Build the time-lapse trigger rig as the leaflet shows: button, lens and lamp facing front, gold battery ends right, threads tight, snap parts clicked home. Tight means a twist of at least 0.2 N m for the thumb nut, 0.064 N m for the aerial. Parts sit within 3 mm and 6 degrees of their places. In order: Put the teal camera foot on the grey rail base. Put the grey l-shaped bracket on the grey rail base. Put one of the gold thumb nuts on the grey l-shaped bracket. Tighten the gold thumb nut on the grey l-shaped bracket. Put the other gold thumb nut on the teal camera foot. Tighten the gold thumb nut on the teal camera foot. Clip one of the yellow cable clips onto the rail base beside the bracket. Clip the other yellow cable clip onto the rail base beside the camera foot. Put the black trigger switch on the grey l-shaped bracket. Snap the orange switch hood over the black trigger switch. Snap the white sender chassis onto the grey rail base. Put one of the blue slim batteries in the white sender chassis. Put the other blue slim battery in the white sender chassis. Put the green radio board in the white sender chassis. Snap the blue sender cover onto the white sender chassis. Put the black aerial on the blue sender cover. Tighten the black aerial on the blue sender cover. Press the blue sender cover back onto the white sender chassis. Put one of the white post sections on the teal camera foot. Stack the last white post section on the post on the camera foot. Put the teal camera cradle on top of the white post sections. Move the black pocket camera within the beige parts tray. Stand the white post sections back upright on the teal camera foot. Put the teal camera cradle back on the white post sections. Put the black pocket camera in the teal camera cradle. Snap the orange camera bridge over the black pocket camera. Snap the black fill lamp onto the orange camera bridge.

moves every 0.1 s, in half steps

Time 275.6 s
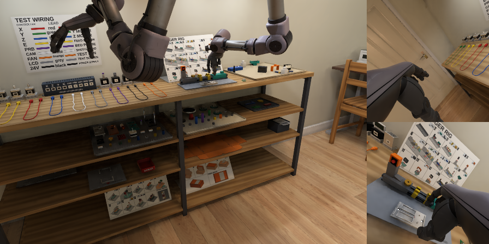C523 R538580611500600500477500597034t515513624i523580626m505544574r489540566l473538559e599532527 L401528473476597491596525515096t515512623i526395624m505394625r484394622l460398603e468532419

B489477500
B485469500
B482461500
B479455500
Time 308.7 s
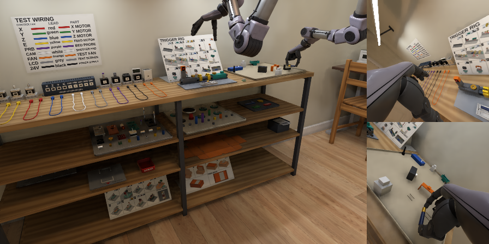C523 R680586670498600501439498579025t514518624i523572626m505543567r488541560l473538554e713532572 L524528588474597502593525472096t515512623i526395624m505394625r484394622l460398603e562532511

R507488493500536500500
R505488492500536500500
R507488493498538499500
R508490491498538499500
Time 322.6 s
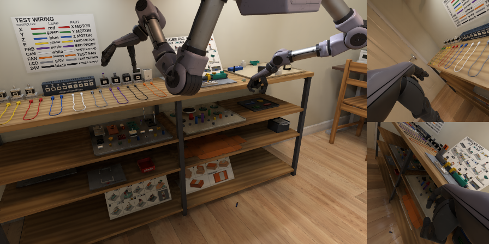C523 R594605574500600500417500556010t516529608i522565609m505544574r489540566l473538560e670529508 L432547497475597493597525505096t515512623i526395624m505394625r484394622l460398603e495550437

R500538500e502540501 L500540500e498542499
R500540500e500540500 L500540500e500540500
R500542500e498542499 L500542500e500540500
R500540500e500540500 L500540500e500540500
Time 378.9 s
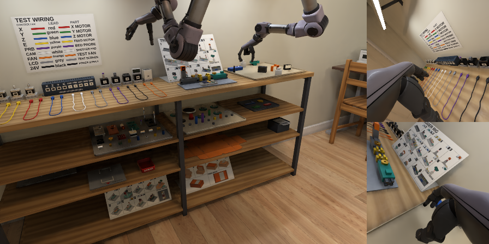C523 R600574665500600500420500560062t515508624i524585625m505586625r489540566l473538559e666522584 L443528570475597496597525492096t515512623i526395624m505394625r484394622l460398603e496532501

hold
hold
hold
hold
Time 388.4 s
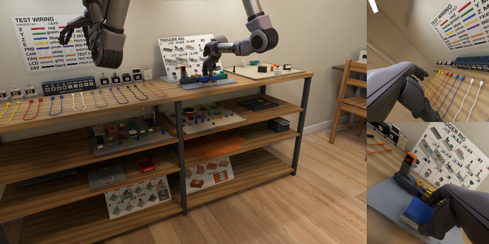C523 R531587611500600500465500594040t515519624i523575625m505575625r488543556l472540551e580530518 L374528547475597496597525493096t515512623i526395624m505394625r484394622l460398603e427532480

R501506503
R500506500
R500508500
R500508500
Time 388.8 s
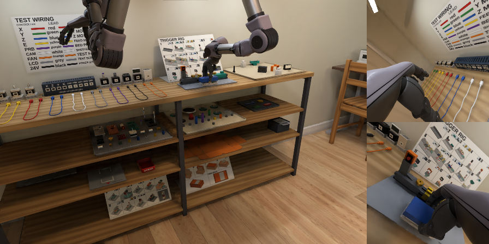C523 R531589611499600501465499594040t515519624i523575625m505575625r488543556l472540551e580530518 L374528547475597496597525493096t515512623i526395624m505394625r484394622l460398603e427532480

R500504500
hold
hold
R500512500
R500522500
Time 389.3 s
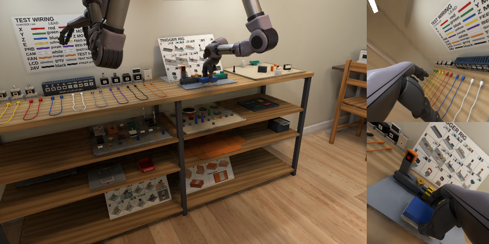C523 R531590611499600501465499594040t515519624i523575625m505575625r488543556l472540551e579530518 L374528547475597496597525493096t515512623i526395624m505394625r484394622l460398603e427532480

R498520499
R500510500
R500510500
R500508500
R501504498
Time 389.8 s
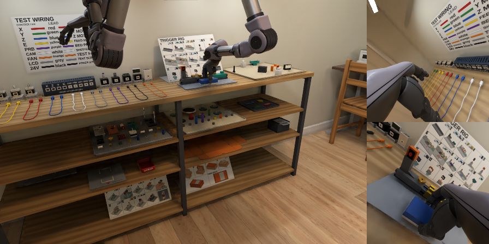C523 R531592611499600501465499594040t515519624i523574625m505574625r488543556l472540551e579530518 L374528547475597496597525493096t515512623i526395624m505394625r484394622l460398603e427532479

R501498498
hold
hold
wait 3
R503498499
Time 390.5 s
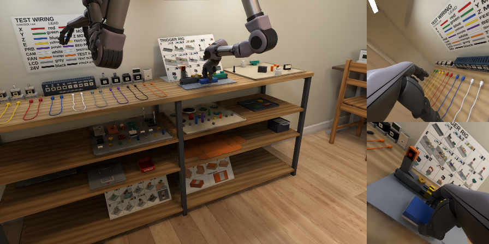C523 R531591611499600501465499594040t515519624i523574626m505574625r488543556l472540551e579530518 L374528547475597496597525493096t515512623i526395624m505394625r484394622l460398603e427532480

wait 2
R503500499t502522495i499488498m500489497
R503502499t501508499i500496499m500496499
Rt500499500i500501500m500501500
hold
Rt500499500
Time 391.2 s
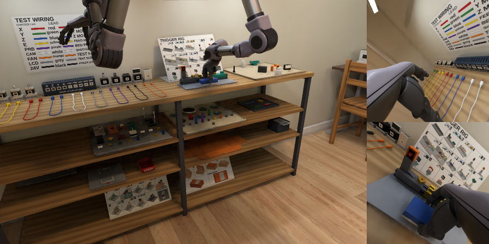C523 R531592611499600501465499594044t516517624i523576626m505576626r488543556l472540551e579530518 L374528547475597496597525493096t515512623i526395624m505394625r484394622l460398603e427532479

R500498500i500501500m500501500
R500484500t500497500i500503500m500503500
R500468500t500493500i501506500m500507500r500499503l500499502
R500460500t499495500m500505500r500499505l500499504
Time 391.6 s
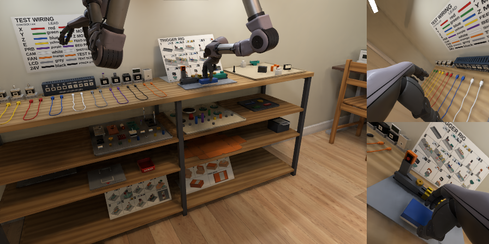C523 R531587611499600501465499594053t516513625i524581626m505581626r488542557l472539552e580530517 L374528547475597496597525493096t515512623i526395624m505394625r484394622l460398603e427532480

R500464500i500502500m500502500r500499505l500499505
R500480500m500499500r500499506l500499505
Rr500499505l500499504
Rt500501500r500499504l500499503
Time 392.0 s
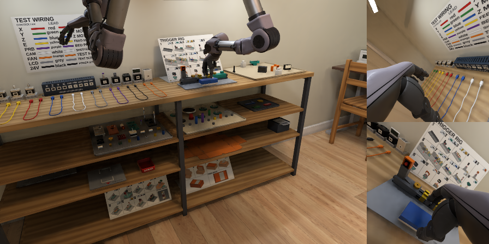C523 R531584611499600501465499594055t515512625i524582626m505582626r489541564l473538558e581529517 L374528547475597496597525493096t515512623i526395624m505394625r484394622l460398603e427532479

hold
hold
R500498500
R503490507t500503500i500497500m500496500r500500501
R509476515t500507500i499493500m500493500
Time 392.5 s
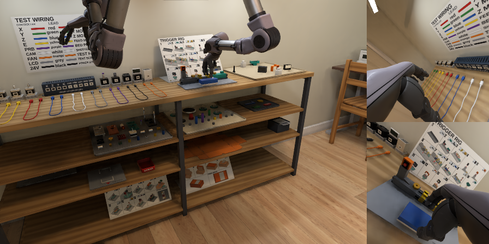C523 R532582611499600501466499594051t515514625i523580626m505579626r489540566l473537559e582529518 L374528547475597496597525493096t515512623i526395624m505394625r484394622l460398603e427532479

R527472536500502500500t500510500i499490500m500490500
R547484564500504500500t500511500i499489500m500494500
R563494583498506499500t500504500i499494500m500494500
R566498590500506500500t500504500i500496500m500496500
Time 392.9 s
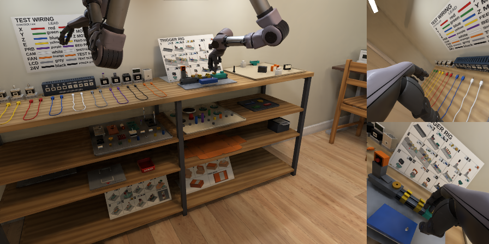C523 R542579625499600500469500595031t515524625i522569626m505570626r489540566l473537559e597524534 L374528547475597496597525493096t515512623i526395624m505394625r484394622l460398603e427532479

R566500590500506500500t500503499i500497499m500497499
R567500591500506500500t501510498i500494498m500495498r500500498l500500499
R567498591501506498500t500501500i500499500m500499500r500499500l500500501
R567500591i500502501l500500501
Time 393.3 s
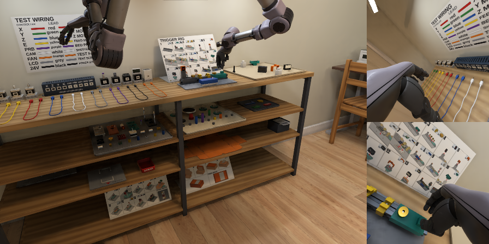C523 R556579645500600500472500596022t515529624i522566625m505567625r489540566l473537559e610513555 L374528547475597496597525493096t515512623i526395624m505394625r484394622l460398603e427532479

R564500589501504498500i500503501r500500501
R566500590502506501500
R566500590502506501500
R567500591501506498500
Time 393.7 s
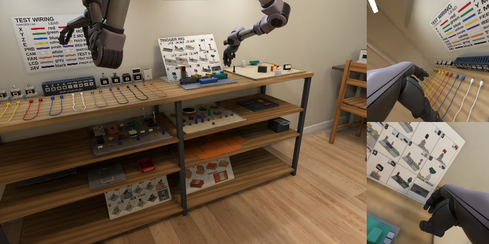C523 R571579665499600500476500597026t515526624i522568626m505567625r489540566l473537560e611507568 L374528547475597496597525493096t515512623i526395624m505394625r484394622l460398603e427532479

R564500589501506498500
R562500585501506498500
R551504571501506498500
R535508549
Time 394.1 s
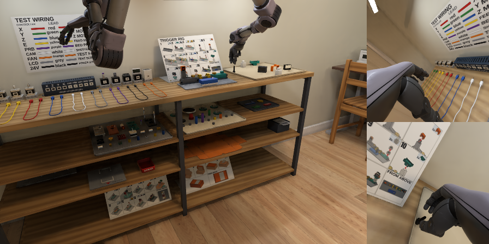C523 R583579681499600500480500598026t515526624i522568626m505567625r489540566l473537560e604507580 L374528547475597496597525493096t515512623i526395624m505394625r484394622l460398603e427532479

R516512523
R505508508
hold
hold
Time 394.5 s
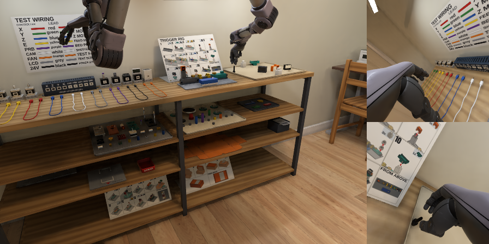C523 R584580683500600500480500598026t515526624i522568626m505567625r489540566l473537560e601509582 L374528547475597496597525493096t515512623i526395624m505394625r484394622l460398603e427532479

hold
R502520501500498500500
R502542501500496500500
R498558499500496500500
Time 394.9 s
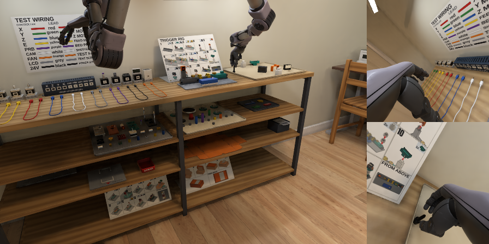C523 R584586683500600500478500598026t515526624i522568626m505567625r489540566l473537560e598511583 L374528547475597496597525493096t515512623i526395624m505394625r484394622l460398603e427532480

R498560499
R500550500
R499536502
R500518500
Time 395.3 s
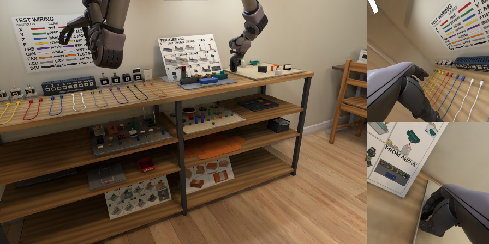C523 R584596683500600500478500597026t515526624i522568626m505567625r489540566l473537560e590515585 L374528547475597496597525493096t515512623i526395624m505394625r484394622l460398603e427532480

hold
hold
hold
R501502498500504500500t500504500i500496500m500496500
R501502498500506500500t500508500i499492500m500493500
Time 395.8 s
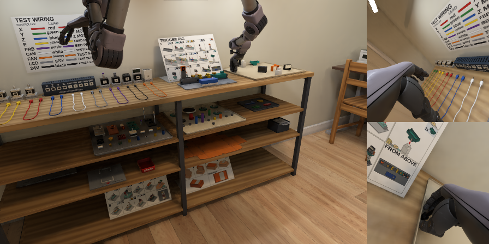C523 R584596683500600500478500598026t515526624i522567626m505567625r489540566l473537560e589516585 L374528547475597496597525493096t515512623i526395624m505394625r484394622l460398603e427532479

Rt500508500i499494500m500495500
R500502500i499494500m500495500
Rt500506500i500495500m500495500
R500500500t500506498i500496499m500498499r500500499l500500499
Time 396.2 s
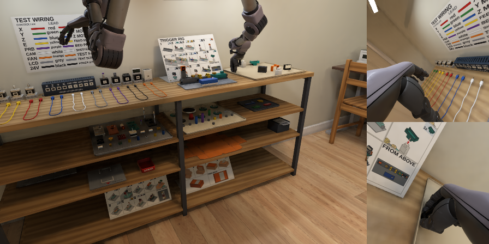C523 R584596684500600500480500598013t515531625i522560626m505559626r489540566l473537560e589516585 L374528547475597496597525493096t515512623i526395624m505394625r484394622l460398603e427532479

R499482497t501513495i500494497m500496497r500500497l500500497
R498464496500498500500t502516494i499491496m500496497
R490454493500492500500i499490496r500500497l500500497
R476458485500484500500i499489496m500496498r500500497l500500498
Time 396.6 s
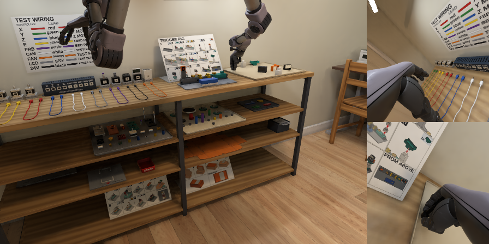C523 R584591683500600500479500598009t514535624i522561626m505557624r489540564l473537557e594514583 L374528547475597496597525493096t515512623i526395624m505394625r484394622l460398603e427532479

R461472472500474500500t503514495i499488496m500495498r500500497l500500498
R451488466499466502500r500500497l500500498
R446492462499462502500m500496499r500501497l500500498
R444492461499462502500
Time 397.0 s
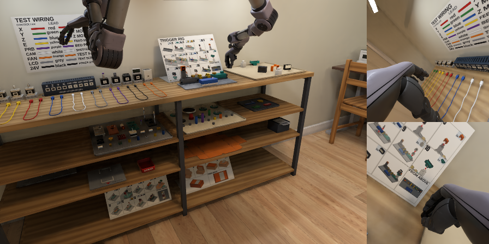C523 R573585676500600500456500590009t515535624i522561626m505556624r489541559l473537554e601511579 L374528547475597496597525493096t515512623i526395624m505394625r484394622l460398603e427532479

R444494461499462502500r500501497l500501498
R443492463500460500500
R443492463500460500500
R444492461497462501500r500501499l500501499
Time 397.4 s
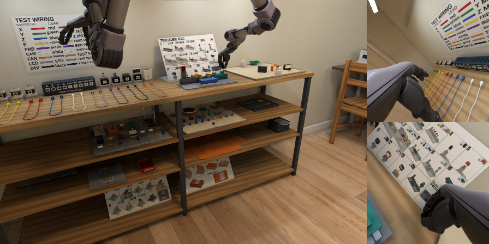C523 R563584669501600501436500577009t515535624i522561626m505556624r488541557l473538552e603510577 L374528547475597496597525493096t515512623i526395624m505394625r484394622l460398603e427532480

R442492460497460501500
R443492463499462502500
R443492463499462502500
R443494463499462502500r500501500l500501499
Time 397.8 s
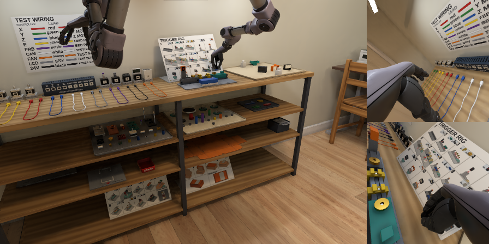C523 R549582660500600500415500552009t515535623i522561626m505556624r488542556l472539552e601512577 L374528547475597496597525493096t515512623i526395624m505394625r484394622l460398603e427532480

R444494461499462502500
R448492459500462500500
R456492455500460500500
R465492451497462501500
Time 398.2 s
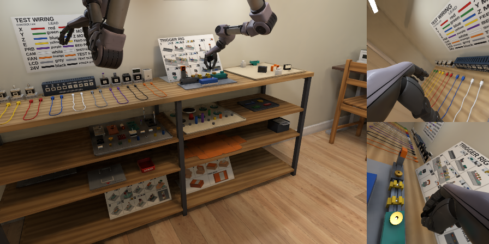C523 R538581651500600501403500526009t515535623i522561626m505556624r488543556l472540551e598515576 L374528547475597496597525493096t515512623i526395624m505394625r484394622l460398603e427532480

R475492443497462501500
R484494437499462502500
R495494427500462500500
R504494424498462499500
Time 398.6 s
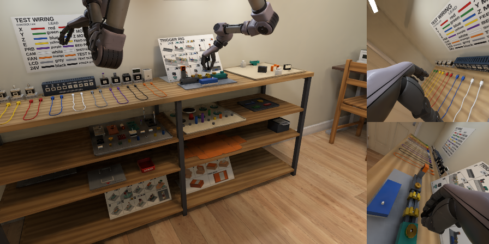C523 R535579637500600501400500498009t515535623i522561626m505556624r488543556l472540551e600515573 L374528547475597496597525493096t515512623i526395624m505394625r484394622l460398603e427532479

R512492419497462501500
R517494415497462501500
R520498418500464500500
R518506424499466502500
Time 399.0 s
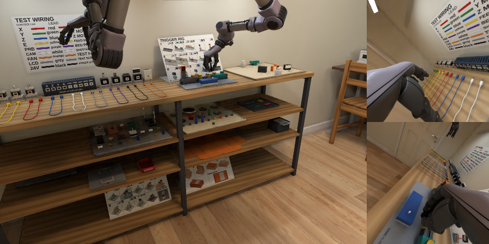C523 R537578620500600501405500470009t515535623i522561626m505556624r488543556l472540551e609509569 L374528547475597496597525493096t515512623i526395624m505394625r484394622l460398603e427532479

R512522453497478501500
R504534479498490499500
R500526493t503511497m500498499
Rt503508498i499489497m500499500
